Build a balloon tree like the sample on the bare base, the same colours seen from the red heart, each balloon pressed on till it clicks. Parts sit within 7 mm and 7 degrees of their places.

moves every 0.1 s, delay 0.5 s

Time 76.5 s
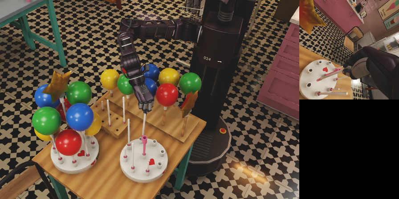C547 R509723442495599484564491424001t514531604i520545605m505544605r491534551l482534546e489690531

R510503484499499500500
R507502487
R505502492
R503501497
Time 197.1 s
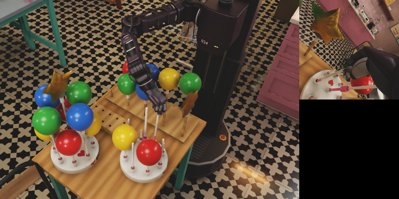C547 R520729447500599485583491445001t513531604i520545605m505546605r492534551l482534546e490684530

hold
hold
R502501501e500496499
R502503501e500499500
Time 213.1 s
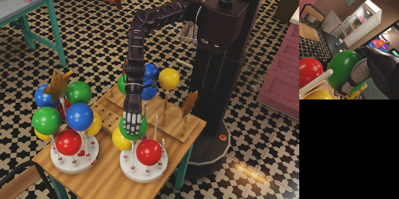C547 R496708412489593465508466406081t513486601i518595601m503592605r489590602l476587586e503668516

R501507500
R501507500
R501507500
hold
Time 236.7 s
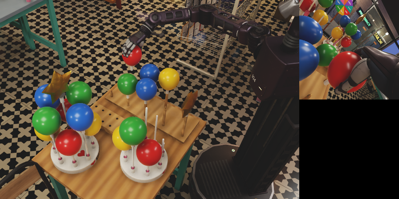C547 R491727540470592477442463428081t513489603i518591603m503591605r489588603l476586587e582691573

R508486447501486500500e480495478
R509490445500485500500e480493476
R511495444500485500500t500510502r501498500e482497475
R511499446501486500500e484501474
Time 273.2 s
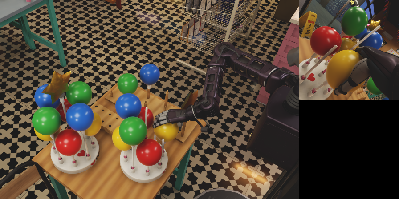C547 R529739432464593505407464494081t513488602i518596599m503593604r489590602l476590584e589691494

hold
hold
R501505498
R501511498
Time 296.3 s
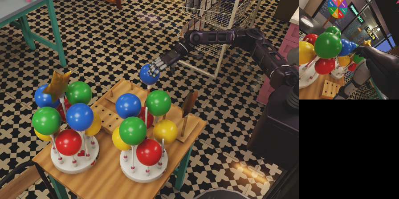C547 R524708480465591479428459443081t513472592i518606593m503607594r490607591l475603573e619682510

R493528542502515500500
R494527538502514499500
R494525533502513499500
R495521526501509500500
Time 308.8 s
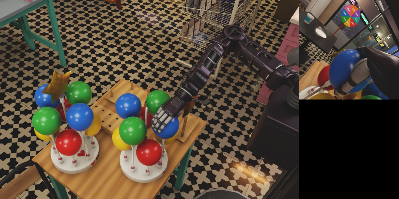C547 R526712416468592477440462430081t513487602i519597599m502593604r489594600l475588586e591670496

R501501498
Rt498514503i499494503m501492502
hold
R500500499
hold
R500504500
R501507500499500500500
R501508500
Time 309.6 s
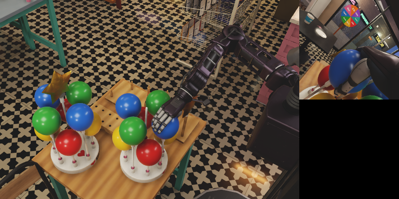C547 R526713416468592477440462430081t513487602i519598599m502594605r489594600l475588586e591670496

R501506499
R500504498
hold
hold
hold
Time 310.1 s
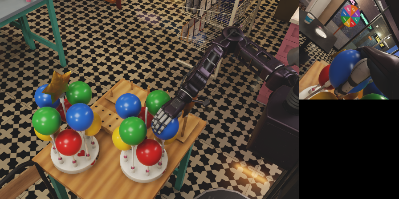C547 R526714416468592477440462430081t513487602i519598599m502594605r489594600l475588586e592672496

Rt499507502i500497502m501496501r500499500
Rt500499500i500500501m500499500r500500501
Rt500498499i500502499m500502499r500502499l500502499
Rt500496498i499502497m500504497r500504497l500506496
Rt500493496i499508492m500512491r500510493l500511492
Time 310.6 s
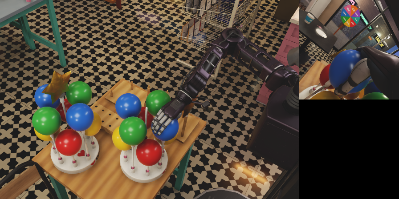C547 R526716416468592476440461430081t513487602i519598599m502594605r489594600l475588586e592674496

Rt501486490i499511490m501513489r501510493l500512489
Rt498489492i499507494r500509493
Rt499493495i499499501m501503497r500504496l500506494
Rt499497497
Ri500497503m500498501
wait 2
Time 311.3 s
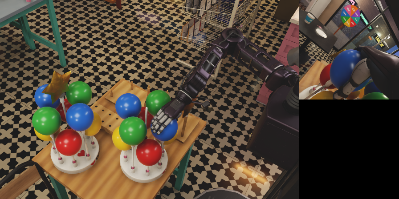C547 R526716416468592476440461430081t513478597i519607592m502605597r489603594l475597579e592674496

hold
R497500497t500503503i500495504m500495504r500496504l501495505
R494500496
R495500497t500503503i500495504m500495504r500496504
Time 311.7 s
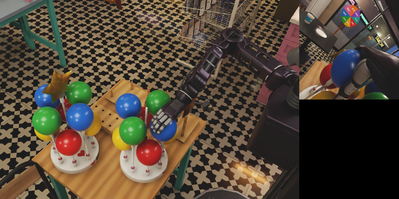C547 R526716416468592476440461430081t512472592i518607593m503607594r489607591l475602573e592674496

R498500498t500502502i500494504m500495504r500494504l500496504
Rt500502501i500499500m500495503r500494504l500496504
Rt500503502m500494504r500494504l500496504
Rt500504502i500501499m500494503r500494503l500496503
Rm500499500r500496502
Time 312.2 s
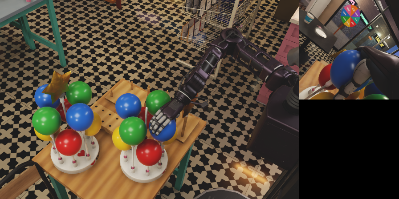C547 R524716415468592476440461430081t512475595i518602596m503603597r489604594l476598578e591674496

Rt501503501i500497501m500499499r500498501
Rt501507503i500494503m500497500
Rt500509504i500494503m500495501r500498501
Rt500506502r500497501
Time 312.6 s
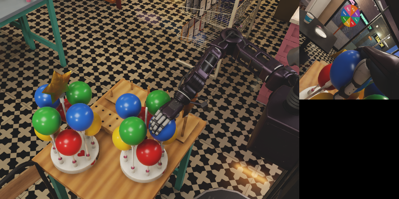C547 R524716415468592476440461430081t512478597i518600597m503598601r489597599l476594582e590674495

Rt500502501m500495502l500498501
Ri499497502m501494502l500498502
Rt499502501i499496502m501494502l500498502
Rt499504502i499494503m501493503l500498502
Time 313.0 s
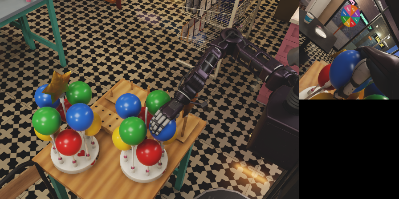C547 R524716415468592476440461430081t513483599i518597598m503596601r489595599l476591583e590674495

Rt498506502i500493503
Rt499507502m501492502
Rt499508502
Ri499493503
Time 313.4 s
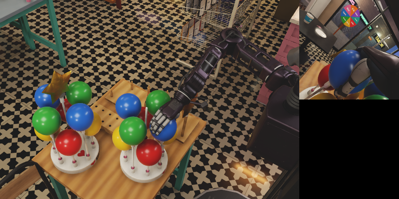C547 R524716415468592476440461430081t513486600i518596599m503595602r489593600l476590584e590673495

R504502500500500501500
R508502501500500503500
R507502501
R503502500500500501500
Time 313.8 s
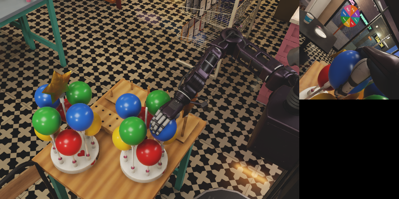C547 R524715415468592476440461430081t512487601i518595600m503594603r489593600l476588586e590673495

Rt499505501r500498501
hold
R500501499
hold
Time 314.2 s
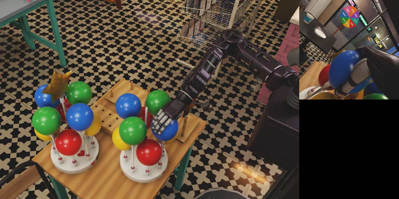C547 R526715416466591476441460430081t512487601i518595600m503594603r489593600l476588586e592675497

Rt499504501i499494502m501494501
Rt500501501i500498501m500498501r500499500
Rt500499499i500501499m500501499r500501499l500501499
Rt500497498i500504498m500503498r500504498l500503498
Rt500496498i500505497m500505497r500506497l500505496
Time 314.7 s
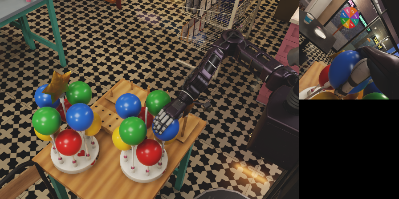C547 R527715416465591476442459430081t512487601i518595600m503594603r489592601l476588586e593676497

Rt500488492i500512491m500513490r500511493l499512490
Rt501487490i500513489m500510492r500510493l500510491
R500500498t497492493i500506495m500506495r500508494l499509492
Rt500498497i500499501
Rt500501501
hold
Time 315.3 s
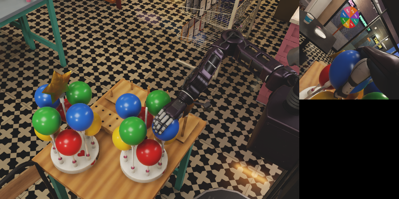C547 R527716416466591476441459430081t512482599i518600597m503599601r489597598l476592583e593676497

hold
hold
hold
hold
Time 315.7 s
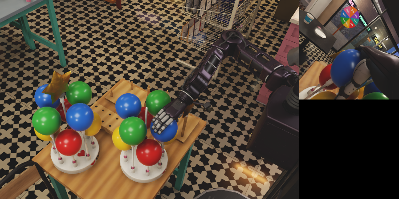C547 R526716416466591476441459430081t511471591i518609591m503607594r489606591l475602574e592677497

hold
R503491501
R507481504
R511473506
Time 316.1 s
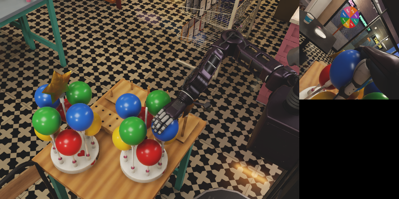C547 R526716416466591476441459430081t513472592i518607593m503607594r489607591l475603573e592677497

R513468507500501500500
R513464510502507498500
R513463513503514496500e518468503
R509469520503517494500
R502477528503518494500
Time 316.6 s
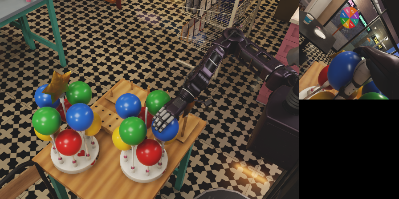C547 R528712417466591476441459430081t513472592i518606593m503607594r489607591l475603573e594673498

R496488535502518494500
R491496537502518494500
R489501534502516494500
R491502525502512495500
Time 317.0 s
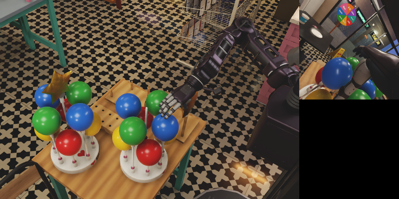C547 R533698422466592481434462435081t513472592i518606593m503607594r489607591l475603573e601662500

R495502513501507498500
hold
hold
hold
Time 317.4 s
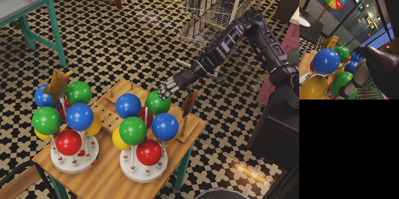C547 R534692434470595490418469452081t513472592i518606593m503607594r489607591l475603573e609655502

B499502497
B497509487
B495520472
B493531457
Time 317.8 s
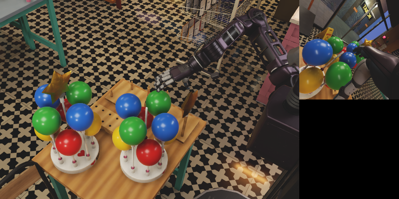C547 R531693443474596496410474464081t513472592i518606593m503607594r489607591l475603573e610655502

B491541445
R499499496 B490547436
B489551430
B489553427
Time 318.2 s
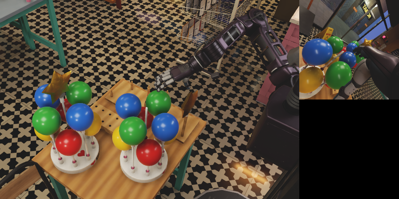C547 R532693444473596496410474465081t513472592i518606593m503607594r489607591l475603573e611655501

B489554426
B489550431
B490546436
B491539445
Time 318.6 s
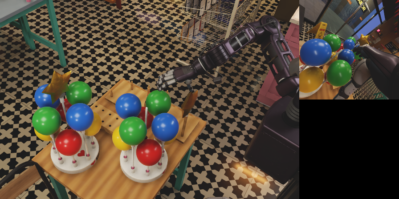C547 R534693442473596500406474479081t513472592i518606593m503607594r489607591l475603573e621655487

B493530458
B495520472
B498509487
hold
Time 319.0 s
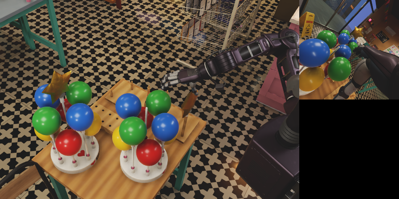C547 R537693441474596506403474500081t513472592i518606593m503607594r489607591l475603573e633655467

hold
hold
hold
hold
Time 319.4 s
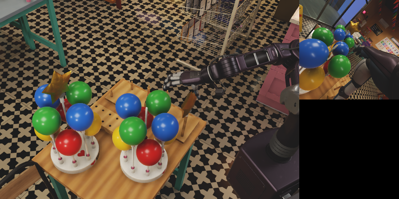C547 R539693440475596509404474512081t513472592i518606593m503607594r489607591l475603573e637655453

R503503504500503499500
R509506512499507498500
R514511518498512496500
R516515521497514495500
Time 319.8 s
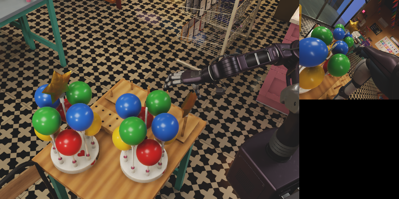C547 R540693441475596509404474513081t512472592i518606593m503607594r489607591l475603573e637655452

R517519523497515495500
R517520524497516495500
R516521524497516496500
R515521522496515496500
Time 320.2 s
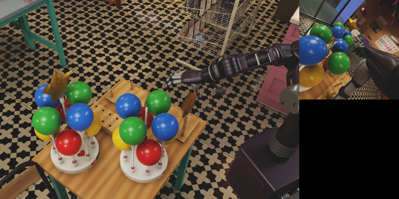C547 R541694443477597510405475518081t512472592i518606593m503607594r489607591l475603573e639656452

R512518518497512496500e505506501
R508514513498509497500e503502500
R504508507499506499500
hold
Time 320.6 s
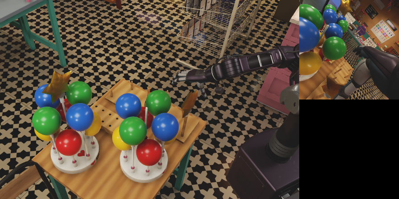C547 R548700451484598509408482536081t512472592i518606593m503607594r489607591l475603573e643659453

hold
hold
hold
hold
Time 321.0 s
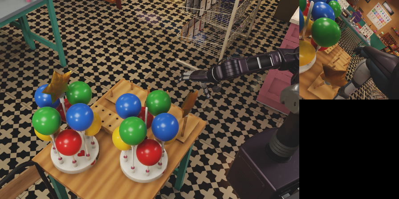C547 R555709460491599506417489555081t513472592i518606593m503607594r489607591l475603573e645662453

R499499498
hold
R499499499
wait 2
R499515500t500504503i500494505m500494505r500495504l502495505
R498531502t500510507i500488508m500488508r500489508l502489510
R498539502t500511507i500487508m500488508r500488508l501489509
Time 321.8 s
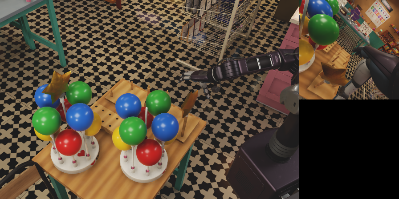C547 R555710461491599506418489557081t513472592i518606593m503607594r489607591l475603573e645662453

R497537502500500499500t500509505i500487507m500487507r500488507l500490508
R497532500t500505503i500490505m500488504r500488504l500490506
R497526500500500500500t500503502i500491504m500488502r500489502l501491506e494513502
R498514500t500504502i500491502m500490501l501493504e497507501
R499505499t500506503i500492501r500494500
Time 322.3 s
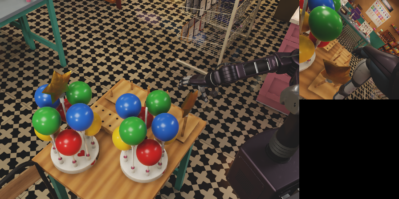C547 R555718462491599506418489557081t512478597i518599599m503599600r489600597l476595580e645666454

Rt500512503m500495500r500494500
Rt500511502i500497500l500498501
Rt500508501
Rt500502500i499500500
